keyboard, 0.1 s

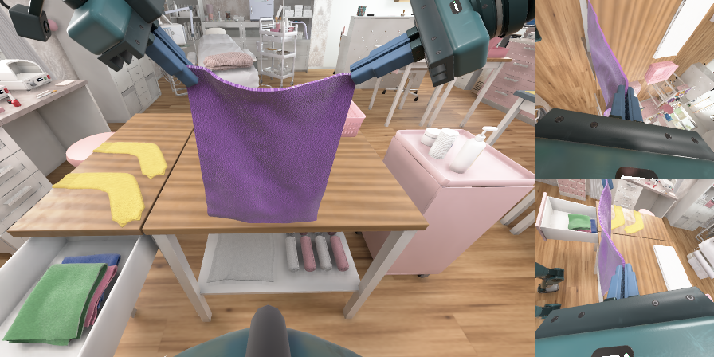R 135 81 338, -76 55 34, 1 -51 86, 3. L -115 82 332, 43 78 46, 0 -51 86, 3. Base. Head 0 40. Camera 1281, 0 64 77, 100 0 0

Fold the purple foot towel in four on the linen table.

R> d1 f6 s7 k1 x2 L> a1 f7 s6 k1 x3
